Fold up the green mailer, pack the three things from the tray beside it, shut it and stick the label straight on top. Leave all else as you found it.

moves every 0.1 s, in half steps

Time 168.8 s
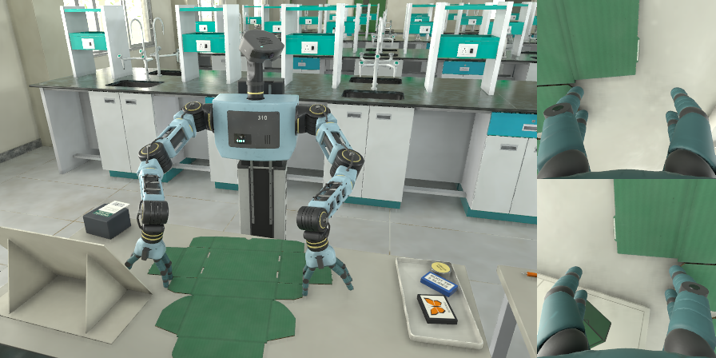C524 R407689502478598502597522489112t519434631i519564632m481564632r481434631e402622575 L540689488522598498597478490112t519566631i519436632m481436632r481566631e562624557

R503486503499500493500m500502499 L497484503499500508500
R503480503499500487500i500504498m500503499 L498480504501500513500m500496498
R504474502498500483500m500504499 L498476504502500517500i500496498
R507472502497500476500i500505498 L495474504501500523500i500495498m500495498
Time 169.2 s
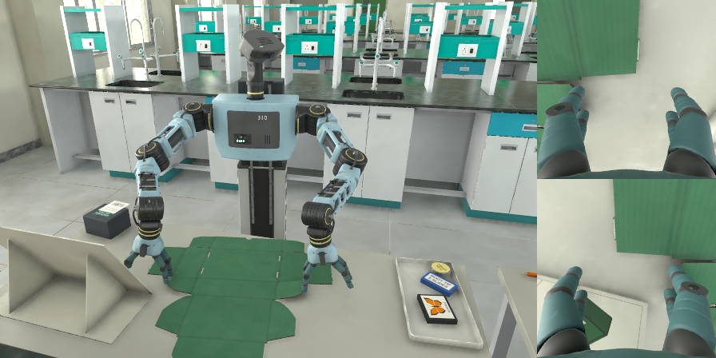C524 R407686502485599501598515489112t519434631i519563632m481563632r481434631e400622576 L539685488514599499598486490112t519566631i519437632m481437632r481566631e565623557

R510472502496500471500m500506498 L489472502504500529500i500494497
R517472501498500467500i500507497 L483472504504500531500m500494497
R524474500496500469500m500507497 L474472504504500531500i500493497m500493497
R533474498496500471500i500508497 L467474505501500528500i500492497m500492497
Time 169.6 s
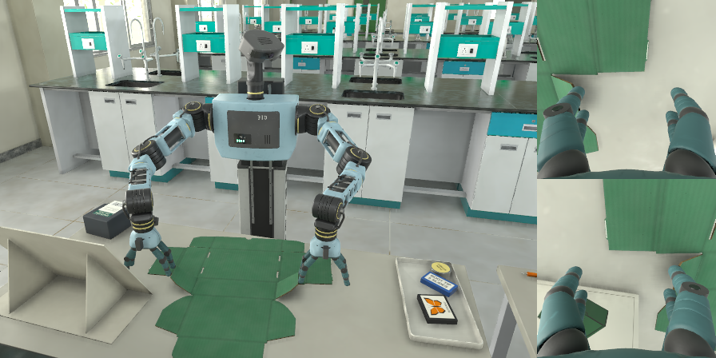C524 R410681501502600500599498489112t519434631i519563632m481563633r481434631e396621577 L536681488497600501599503490112t519566631i519437632m481437632r481566631e568623558

R541476499497500476500i500508497m500508496 L460476506501502523500i500492497m500492497
R548480498500500482500i500508497m500508496 L453480507502500517500i500492497m500492497
R553484497501500492500i500507497m500507497e516492491 L448484508
R556484497500500500500m500501499 L446484508500500500500
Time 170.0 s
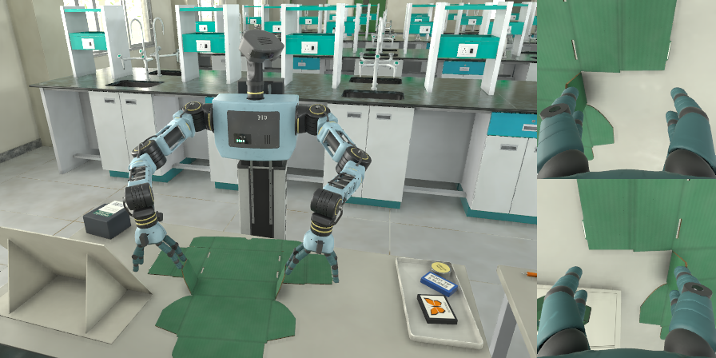C524 R418677501513599499599487489112t519434631i519571629m481571629r481434631e396621577 L528677489488599501599513490112t519566631i519429629m481429629r481566631e568623558

R558486497499500508500i500502499m500497502 L443486507499500493500i500499499m500499499
R560490496499500511500i500499500m500495502 L441488509499500490500i500501500m500501500
R558496497499500511500i500498501m500494503 L441496509499500490500i500502501m500502501
R558504497501500510500i500497501m500493503 L441502509498500491500i500503501m500503501e457492484
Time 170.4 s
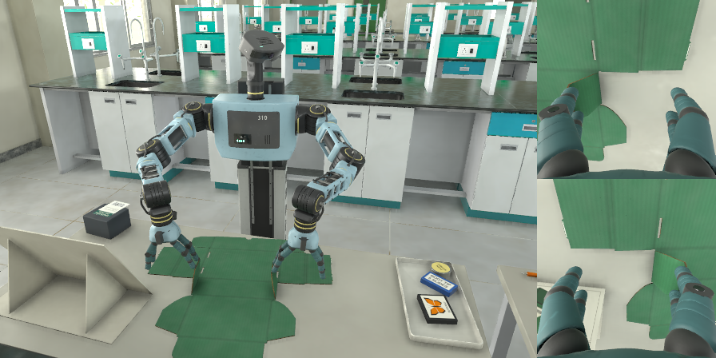C524 R427676499507600499599492489112t519434631i519570629m481570630r481434631e401620574 L519676490493600501599507490112t519566631i519430629m481430629r481566631e562622556

R557512498502500509500i500497501m500493503 L443510507499500493500i500503501m500503501
R555518500501500507500i500497501m500493503 L444516506499500493500i500503501m500504501
R551526498m500493503 L448524508i500503501m500503501
R547532499500500503500i500498501m500493503 L453530507m500502501
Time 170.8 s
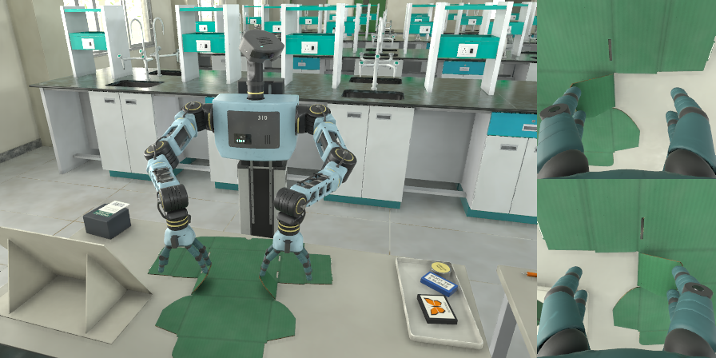C524 R437679499504600499599496489112t519434631i519567630m481567631r481434631e408620572 L510679491496600501599504490112t519566631i519433630m481433630r481566631e555622555

R541538499 L458536507i500502501m500502501
R535542501500500503500m500494502 L463542506499500498500m500502501
R527552500501500510500 L473552505498500491500i500500501m500501501
R517554501502500514500 L483556504498500486500
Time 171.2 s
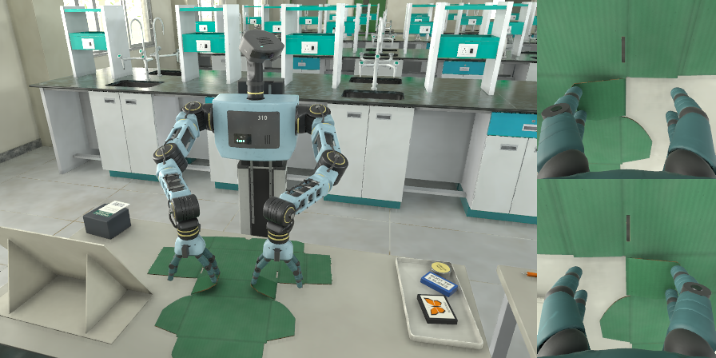C524 R443687498501600500599499489112t519434631i519566631m481565632r481434631e416622571 L504686492499600500599501490112t519566631i519433631m481433631r481566631e549624555

R507542502501500513500m500496501 L493544504
R503524503 L497524503
Rm500498500 Li500501500
R498510504 L500506503
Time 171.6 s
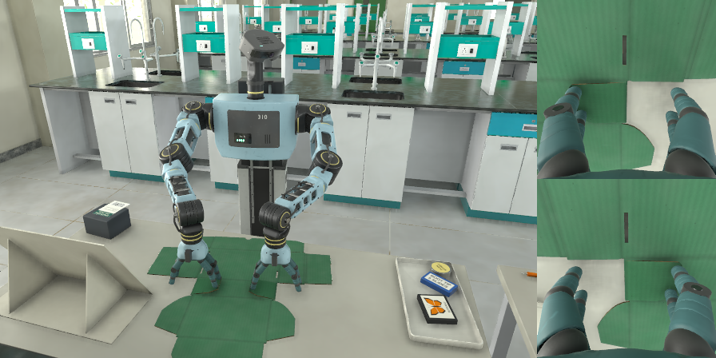C524 R443689498499600499599501489112t519434631i519567631m481564631r481434631e421623570 L503689492501600500600499490112t519566631i519433631m481434631r481566631e544625555

R491480505503498497500m500498501 L508478501500502503500i500502500
R478448506501498492500 L521446500502502509500
R451424508499500490500i500499501m500499501 L548422498501502510500
R424418513498500491500m500502500 L575418498501500510500i500499500
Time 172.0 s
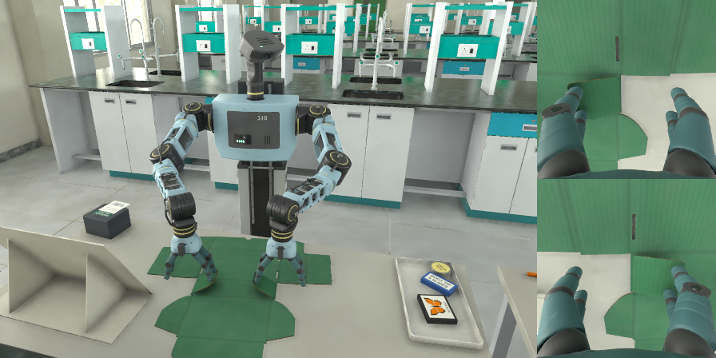C524 R438682498504600499599496489112t519434631i519566631m481563632r481434631e413622571 L508681491496600500599504489112t519566631i519435631m481434631r481566631e551624555

R398440517499500490500m500503499e415480521 L601442497501500510500i500499500m500499500
R384466519501500489500 L616468497502500511500
R380486533502500499500 L623486510501500502500e585492524
R390494553502500514500 L618494532499500487500
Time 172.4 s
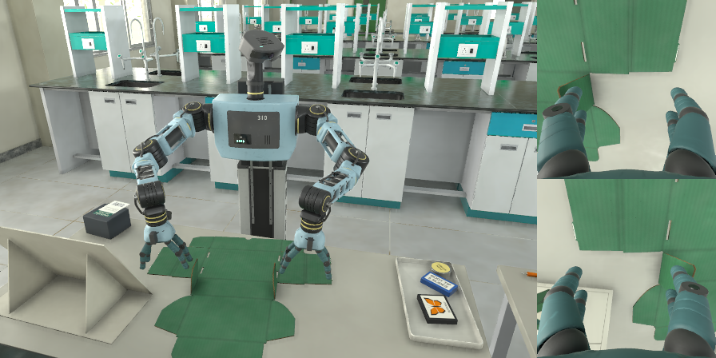C524 R419676502507600499599493489112t519434631i519566632m481566631r481434631e398620576 L527676491493600501599508489112t519566631i519434631m481433631r481566631e566622558

R419498581503500521500 L596498565497500479500
R449502603503500521500 L569502591499500477500
R473508619503500519500 L546508611500500482500
R486510624502500514500 L534510619500500484500
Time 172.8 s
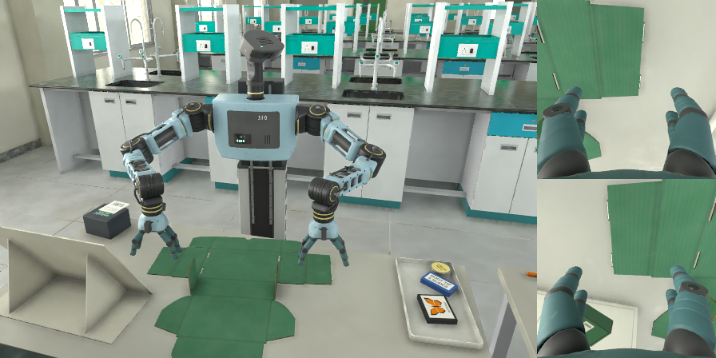C524 R410676519495600499599505489112t519434631i519566632m481566631r481434631e383622587 L539676505505600499599495489112t519566631i519434631m481433631r481566631e582622566

R491512627503500513500 L531512621501500486500
R494512627503500513500e443494568 L530512623501500486500
R496512626503500513500 L528512624501500486500
R498514626503500513500 L526514624501500486500
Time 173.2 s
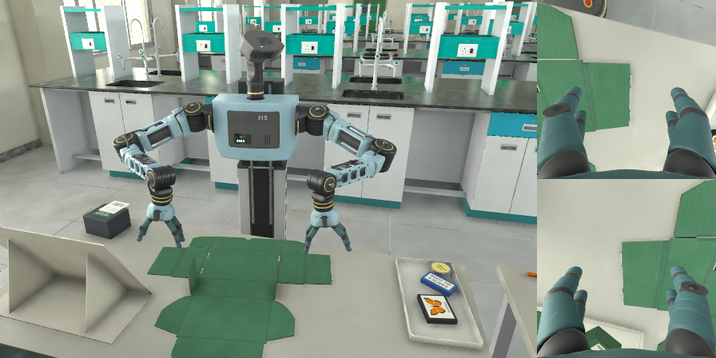C524 R409679540487599500599513489112t519434631i519566632m481566631r481434631e372621600 L545678526513599498599487489112t519566631i519434631m481433631r481566631e594622576

R503520625505500514500 L520520623501500486500
R506524617505500514500 L515524617501500486500
R507520584 L508520583
hold
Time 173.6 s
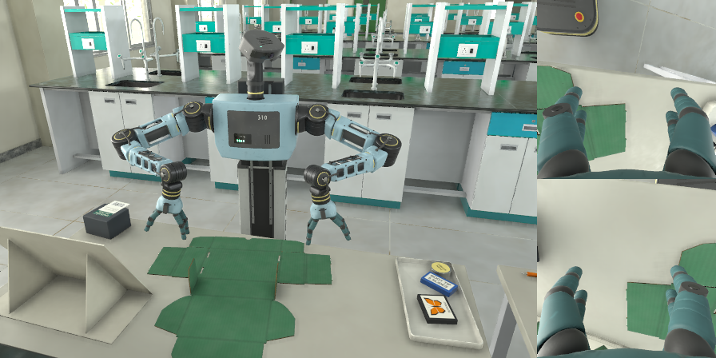C524 R410682557480598501597520490112t519434631i519566632m481566631r481434631e367621609 L548682543520598497597480489112t519566631i519434631m481433631r481566631e601620585

L499504514
L498502504502498499500
R501500502
hold
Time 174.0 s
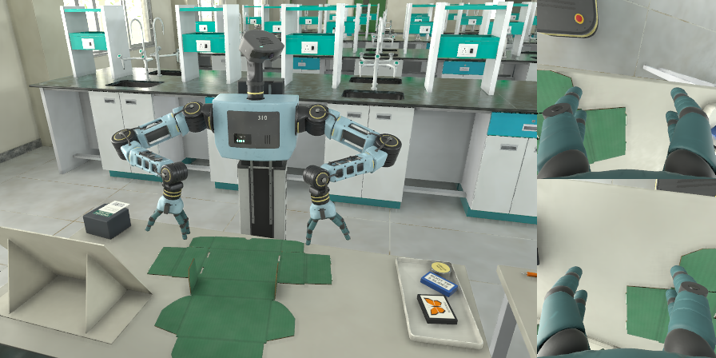C524 R410682558480598502597520490112t519434631i519566632m481566631r481434631e367621610 L548682543521598498597479490112t519566631i519434631m481433631r481566631e601620585

hold
hold
R500516503500500503500 L500516503500500497500
R498532504500500506500 L500532503e491510492
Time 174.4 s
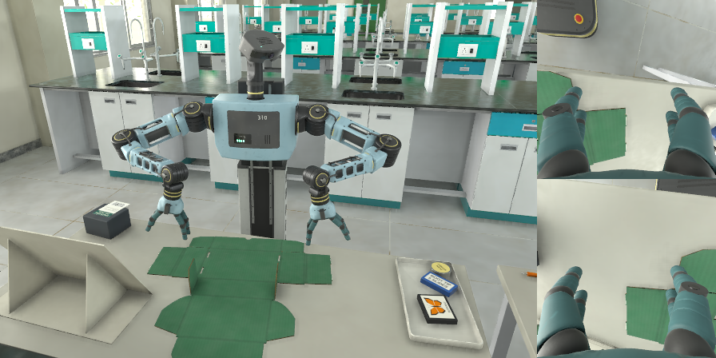C524 R410683558479598502597521490112t519434631i519566632m481566631r481434631e367621610 L548683544521598498597479490112t519566631i519434631m481433631r481566631e601621585

R498538504 L498538504500502497500e489510491
R500532503 L497532503
R507520502 L493518501
R513510502 L489508502
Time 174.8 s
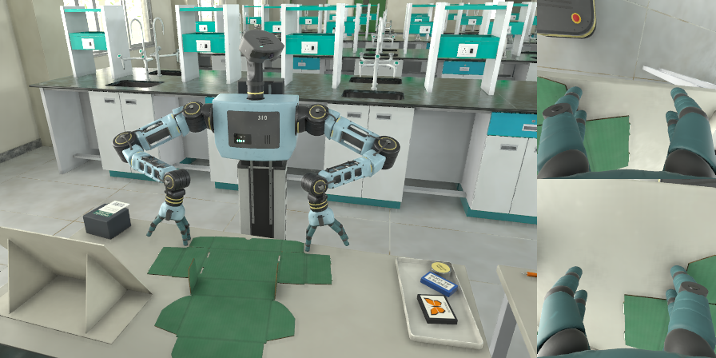C524 R410689558477597502597523490112t519434631i519566632m481566631r481434631e368623609 L547688544522597498597478489112t519566631i519434631m481433631r481566631e600622584

R514502501 L484502503
R514500501i500501499 L484500503
R510496499500500497500 L491496502500500503500
R506492500499500496500 L496492501
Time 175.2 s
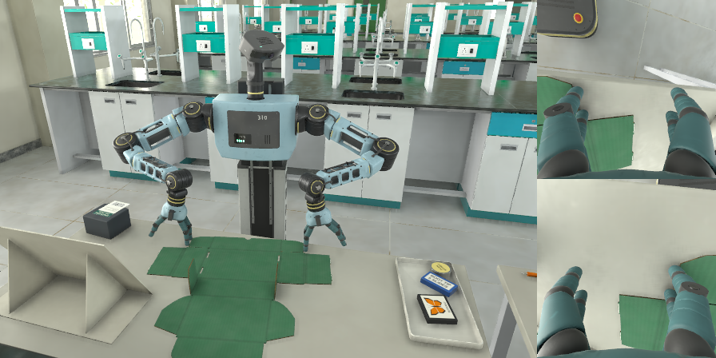C524 R412688558478598502597522490112t519434631i519563632m481563632r481434631e368624608 L545688544522598498597478489112t519566631i519436632m481436632r481566631e599623583

R503486500499500493500m500503499 L498486501499500508500m500498498
R504480502498500489500i500504498m500504498 L497480503501500513500m500497498
R504476502498500483500i500505498m500505498 L497476503500500518500i500497499
R507474502497500476500i500506498 L494474502503500524500i500496498m500495498
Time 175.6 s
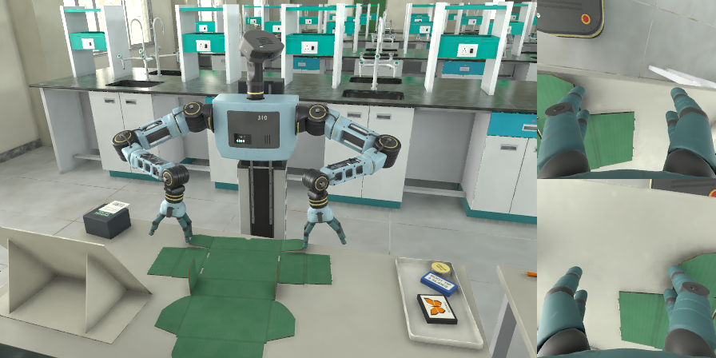C524 R413686558485599501598515490112t519434631i519563632m481563632r481434631e367623610 L545685544514599498598485489112t519566631i519437632m481438632r481566631e601621585

R510472499498500470500i500507497m500507498 L490472504504500529500i500495498m500494497
R516472500496500469500 L484472503504500531500i500493497m500493497
R526472499496500469500i500508497m500508497 L477474504502500530500m500492497
R533474498496500471500i500508497 L469474504502500527500i500492497m500491497
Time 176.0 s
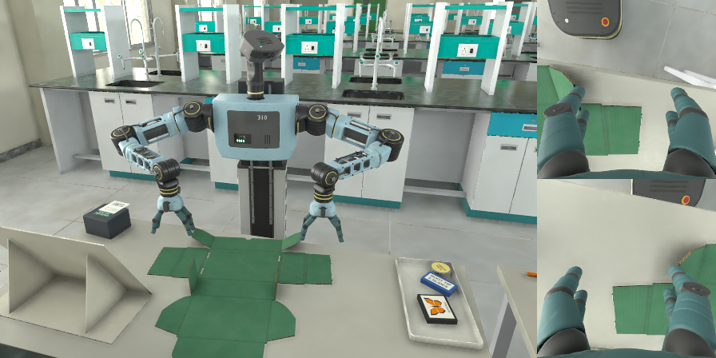C524 R415681558502600499599498489112t519434631i519563632m481563633r481434631e364619615 L542681544497600500599503489112t519566631i519437632m481437632r481566631e604617589

R541476499497500476500i500509497m500509496 L460478506503500524500i500491497
R547480496500500482500m500509496 L454480505503500519500i500491496m500491496
R553484497501500492500i500508497m500508496 L450484506
R557486495500500500500i500504498 L446484508500500500500i500496498
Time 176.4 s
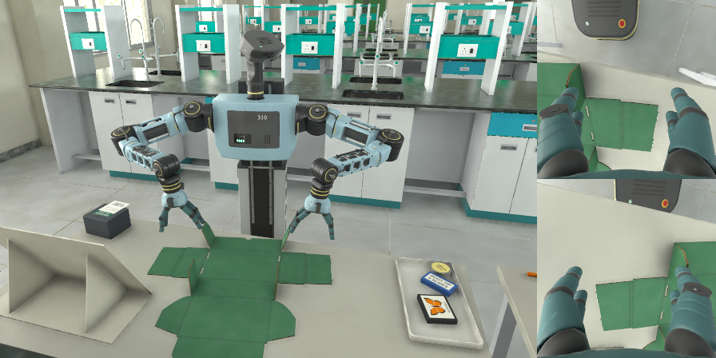C524 R423677557512599499599487490112t519434631i519572629m481572629r481434631e364619614 L534677545487599502599513489112t519566631i519429629m481429629r481566631e604617588

R558486497499500508500i500501499m500501499 L443486507499500493500i500499499m500498499
R558488497499500511500i500498500m500499501 L441488506498500489500i500501500m500500501
R560494496499500511500i500497501m500495502 L440496507498500489500i500502501m500501501
R560502496501500510500i500496502m500494503 L440502507498500491500i500504502m500503502
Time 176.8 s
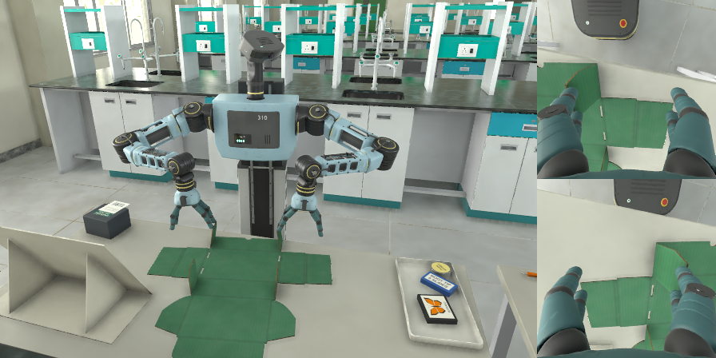C524 R433676556507600499599493490112t519434631i519571629m481571629r481434631e369623606 L524676546493600501599507489112t519566631i519430629m481429629r481566631e598622581

R558510497501500507500i500496502m500494503e541518446 L441510509499500493500i500504502m500504502
R556518497501500507500i500496502m500494503 L446516508500500494500m500504502
R551526498i500496502 L448524508m500503501
R546532497m500495502 L453530507499500498500m500503501
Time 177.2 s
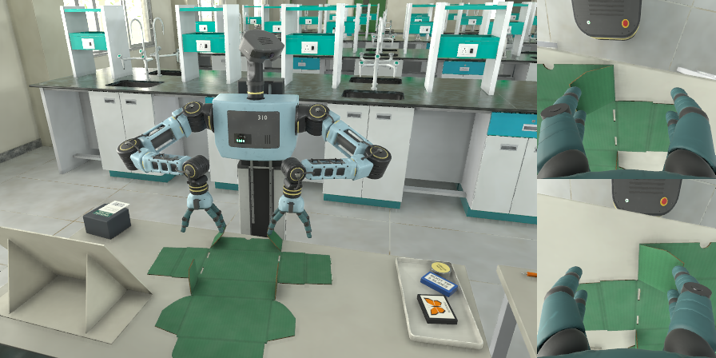C524 R442679555503600500599497489112t519434631i519567631m481567631r481434631e376626597 L515679547496600501599504490112t519566631i519433630m481433631r481566631e589627574

R541538499m500495502 L457538506
R537542500 L463542506499500498500
R527552500501500507500m500496501 L473552505499500493500
R517556501501500513500 L484556503498500486500
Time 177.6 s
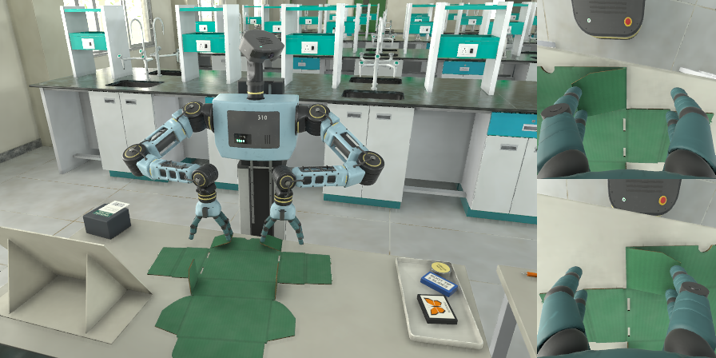C524 R448687554501600500599499489112t519434631i519566631m481566631r481434631e381631594 L509686548499600500599501489112t519566631i519433631m481434631r481566631e583632571

R507544502501500513500 L493544504
R503524500499500508500 L497524503
Rm500499501
R498508501 L501506502
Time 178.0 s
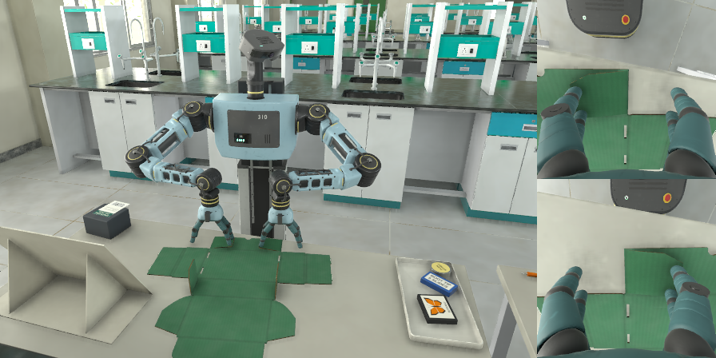C524 R449689554499600500599501489112t519434631i519566631m481564632r481434631e383632592 L509689548501600499599499490112t519566631i519434631m481434631r481566631e581633571

R491480502500500497500 L508478501501502502500e514484498
R479450503501500492500m500499500 L523446499502502509500i500501501
R451424505499500490500m500499500 L550422496501502510500
R423422512498500491500i500500499m500501499 L577420497501500510500
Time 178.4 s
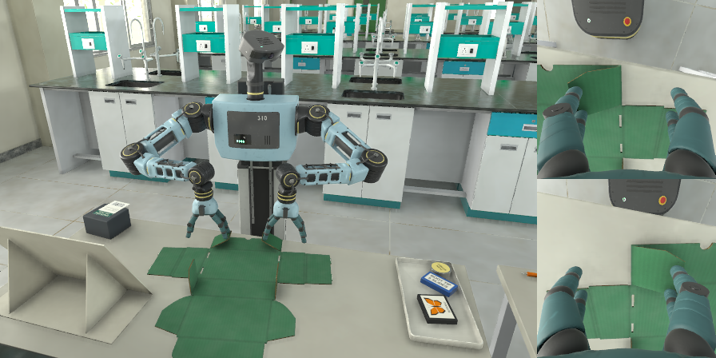C524 R444681554504600499599496489112t519434631i519566631m481564632r481434631e379630595 L513681547496600500599504489112t519566631i519434631m481435631r481566631e586629572

R398444514499500490500m500502499 L601444494501500510500m500499500
R383468512499500490500i500501500 L616468490502500511500
R377482496502500499500 L620484473501500502500
R377486477501500513500m500501500 L617488454499500487500i500499500
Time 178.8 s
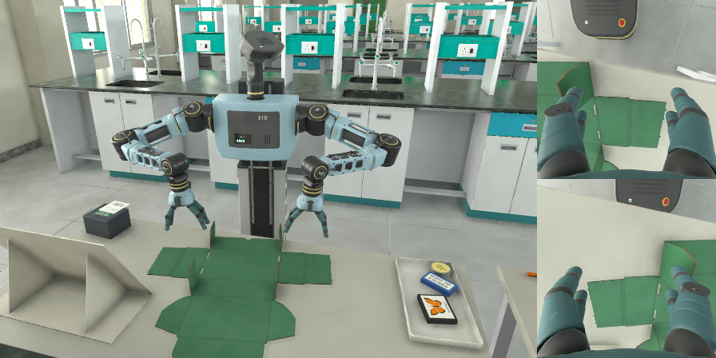C524 R425676555508600499599492489112t519434631i519566631m481565631r481434631e367621609 L532675544492600501599508489112t519566631i519435632m481433631r481566631e600620584

R385490459503500521500 L605490438497500479500
R393496447503500524500 L596496427497500476500
R399500439503500521500 L588500421499500477500
R402504437501500520500e509492477 L584504419497500479500
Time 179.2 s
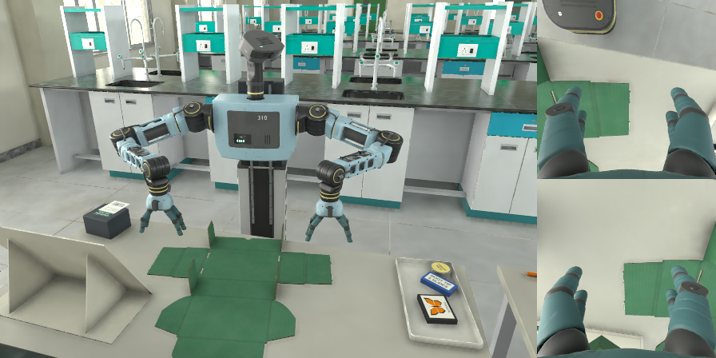C524 R406675546496600501599504489112t519434631i519567631m481566631r481434631e366619610 L549675531504600500599496489112t519566631i519433632m481433631r481566631e602617585

R402504434501500520500 L581504416496500480500
R405510434500500521500 L579508418496500480500
R412526441500500524500 L575526424496500477500
R425542451501500526500 L565542438497500476500
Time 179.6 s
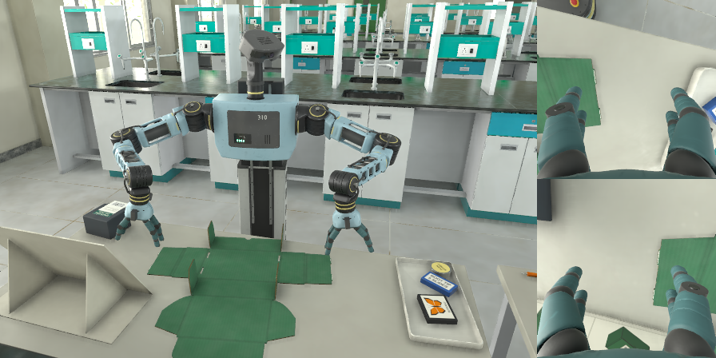C524 R390678536485599502598516489112t519434631i519566631m481566631r481434631e368618606 L562678518515599499598485489112t519566631i519433632m481433631r481566631e599618581

R450538470500500521500 L544540459499500480500
R474522485
L507506496498500494500
L500500503
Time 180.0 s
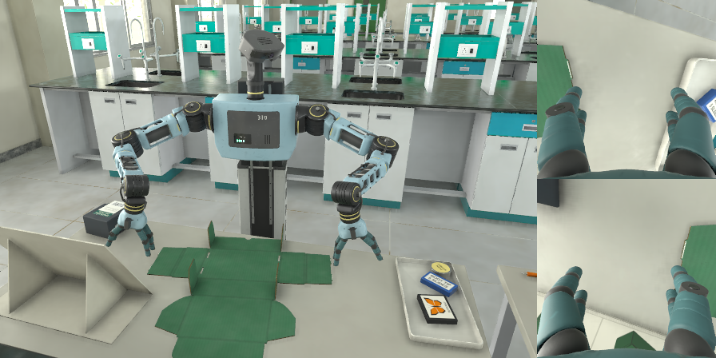C524 R385682533477597502597523489112t519434631i519566631m481566631r481434631e370620603 L566682514522598498597478489112t519566631i519433632m481433631r481566631e596620578

hold
hold
hold
R500500500
L498500501
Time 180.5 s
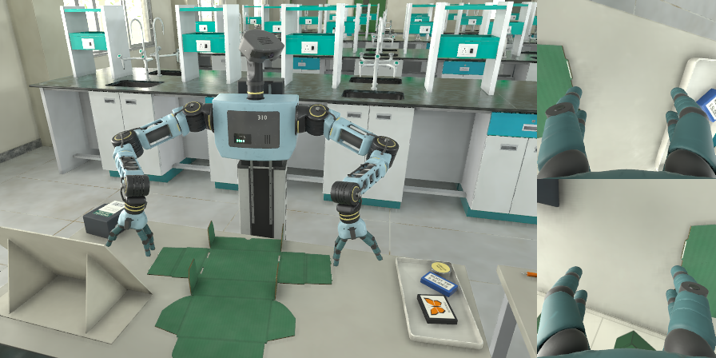C524 R385682533477597502597523489112t519434631i519566631m481566631r481434631e370620603 L566682514522597498597478489112t519566631i519433632m481433631r481566631e596620578

R501500502
L500500500
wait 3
R499518498 L503516503
R497534497 L503532503
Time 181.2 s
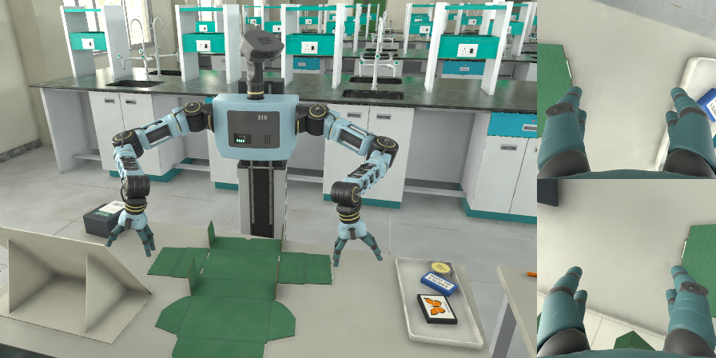C524 R385682532477597502597523489112t519434631i519566631m481566631r481434631e370620602 L566682513522597498597478489112t519566631i519433632m481433631r481566631e596620578

R499540498502498499500 L503540503
R500532500 L498532501
R507518502 L494518502
R511508501 L490508504
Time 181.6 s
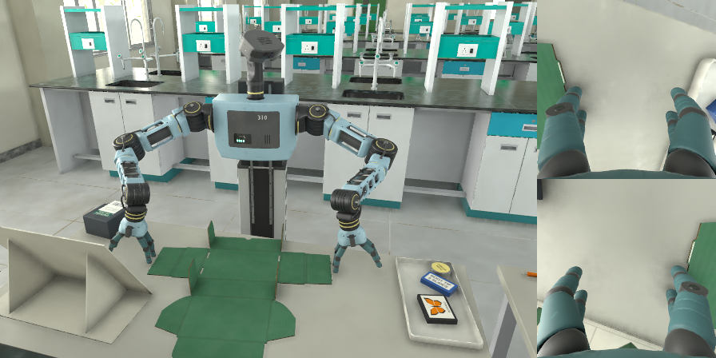C524 R385689532478597503597522490112t519434631i519566631m481566631r481434631e371622602 L566688513522597498597478489112t519566631i519433632m481433631r481566631e595622578

R517502501 L484502503
R516500500 L484500503
R511496501499500498500 L489496502498498501500
R506492500497500497500i500500499 L494490502500498503500i500500499
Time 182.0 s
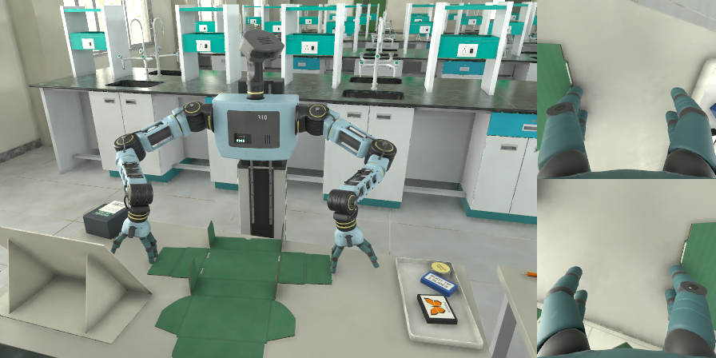C524 R388689532478598503597522490112t519434631i519564632m481564632r481434631e372623601 L564689514522597498597478490112t519566631i519435632m481435632r481566631e595623577

R503484500498500494500i500502498m500502499 L497484503500500506500
R503476500498500491500m500503499 L497476503501500510500m500498498
R505472503498500486500i500504498m500504498 L494472502500500516500i500497498m500497498
R510470502499500480500m500505498 L491470502501500520500m500496498
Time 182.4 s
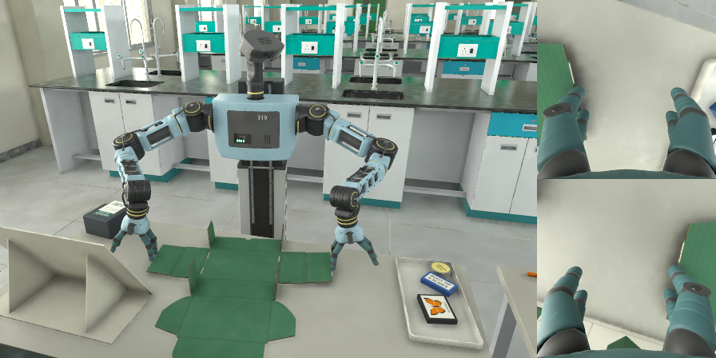C524 R388686532482598501598518490112t519434631i519563632m481563632r481434631e371622602 L563685514517598498598482490112t519566631i519437632m481438632r481566631e596622578

R514470501499500474500i500505498 L486470502503500524500i500495498
R521470500498500470500i500507498m500507497 L479470503502500530500i500493497m500493497
R528474499498500464500i500508497m500509497 L471474504503500534500i500491497m500491497
R538478498497500460500i500510497m500511496 L463478506503500540500i500490496m500489496e511490509
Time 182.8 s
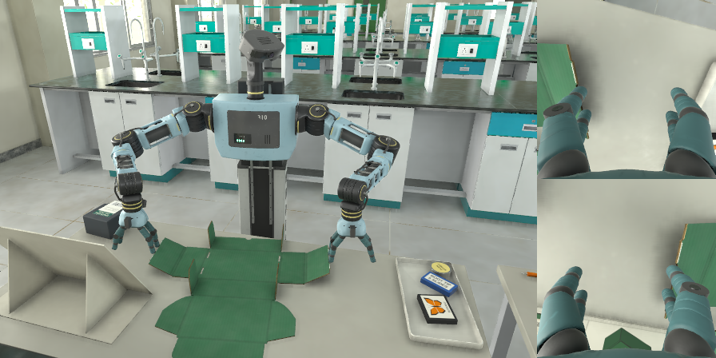C524 R391681532498600500599502490111t519434631i519561633m481561633r481434631e369620604 L561680514502600500599498490110t519566631i519440632m481440633r481566631e598620580

R547478496497500460500i500511496m500512495 L453478507503500540500i500489496m500488496
R551482495497500466500i500511496m500513495e498498501 L450482506503500534500i500488496m500488495
R523496499499500487500i500510496m500511495 L479496503502500511500i500489496m500489495
R481508503501500513500i500501499m500502499 L517508498499500487500i500499500m500498499
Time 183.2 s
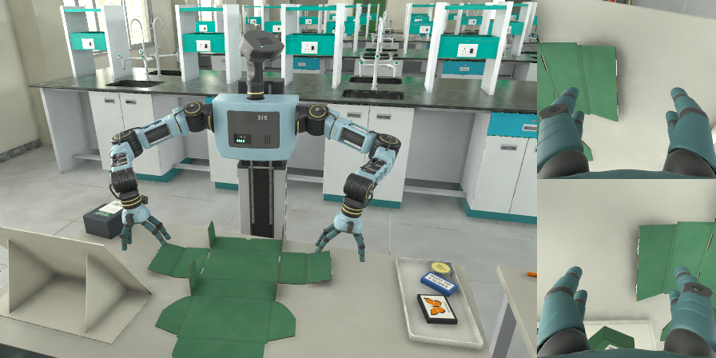C524 R398678530517599499598483490112t519434631i519571629m481571629r481434631e368620605 L553678515483599501598517490112t519566631i519429629m481429629r481566631e599619581

R456520507502500536500i500496502m500496502 L544520499497500466500i500504502m500504502
R448528508504500547500m500494503 L551528501496500453500i500506503
R453536507504500547500i500496502 L548534498495500454500m500504502
R459540504503500540500m500497501 L543540497496500461500
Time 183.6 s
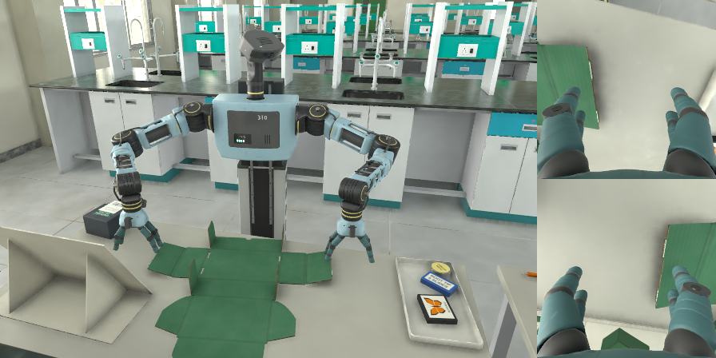C524 R390682531495600501599505490112t519434631i519567631m481568631r481434631e369620604 L561682514505600499599495490112t519566631i519433631m481433631r481566631e598620580

R473538505502500530500 L528538499498500470500i500501500
R486530505501500523500 L514530501499500477500m500501500
R495518504 L504518502498500486500
hold
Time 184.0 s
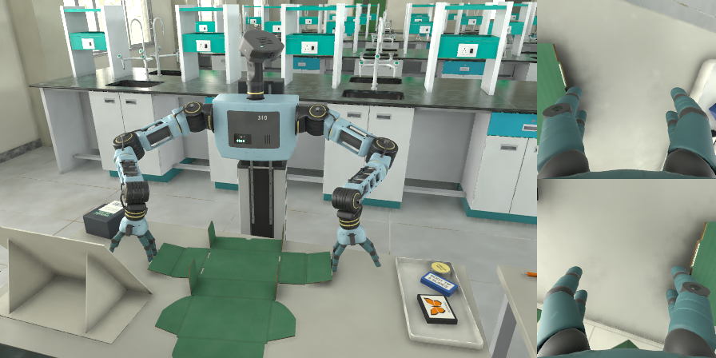C524 R386688532480598502597520490112t519434631i519567631m481566631r481434631e371622602 L565688513520598498598480490112t519566631i519434631m481434631r481566631e596622578

hold
R501500502 L500500503
hold
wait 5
R504500502499500498500 L495500504500500503500
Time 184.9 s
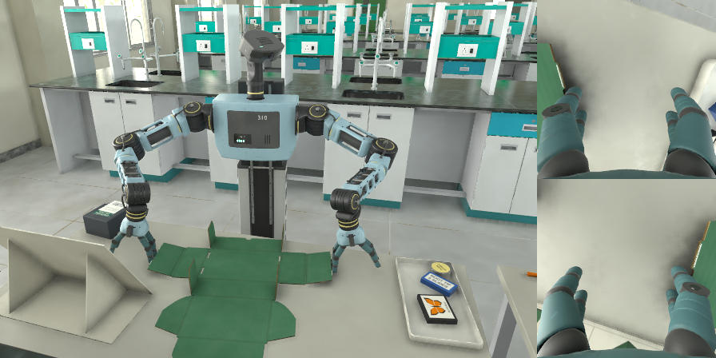C524 R386688532479598502597521490112t519434631i519567631m481566631r481434631e371622602 L565688514521598498597479490112t519566631i519434631m481434631r481566631e596622578

R508500501499500496500 L491500505501500504500
R511496501499500490500 L488496505501500510500
R510490502498500486500 L490490504501500513500
R510484502497500479500 L489484502501500523500m500499500
